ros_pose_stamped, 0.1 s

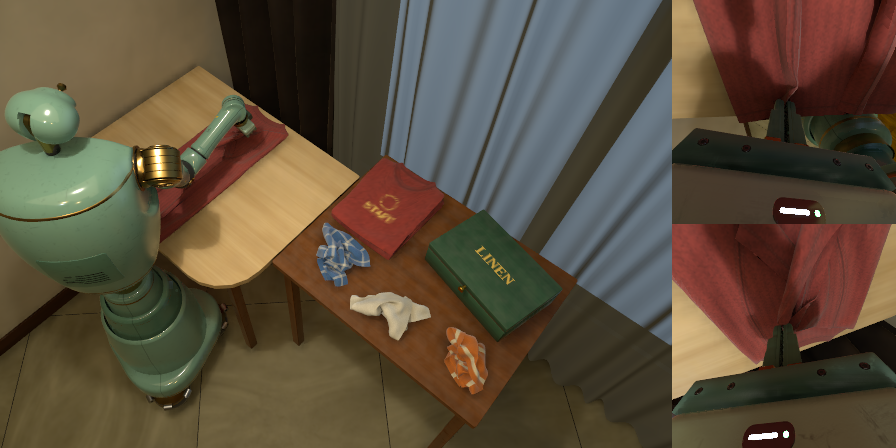R 509 -443 76, 35 -9 -93, 74 64 21, 2. L 248 -9 38, 0 0 -100, -90 -43 0, 3. Base. Camera -912 -566 1615, 53 -9 -84, -14 -99 2
right_pose: {position: {x: 0.5089, y: -0.4426, z: 0.0758}, orientation: {x: 0.423, y: 0.888, z: 0.034, w: 0.179}}
right_gripper: {position: 0.0019}
left_pose: {position: {x: 0.2484, y: -0.0088, z: 0.0376}, orientation: {x: 0.846, y: -0.533, z: -0.001, w: 0.002}}
left_gripper: {position: 0.0028}
base: {forward: 0.0000, left: 0.0000, turn_left: 0.000}

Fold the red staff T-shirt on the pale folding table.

right_pose: {position: {x: 0.5028, y: -0.4496, z: 0.0632}, orientation: {x: 0.424, y: 0.885, z: 0.074, w: 0.177}}
right_gripper: {position: 0.0006}
left_pose: {position: {x: 0.2476, y: -0.0097, z: 0.0343}, orientation: {x: 0.835, y: -0.551, z: -0.001, w: 0.002}}
left_gripper: {position: 0.0009}
base: {forward: 0.0001, left: 0.0000, turn_left: 0.000}
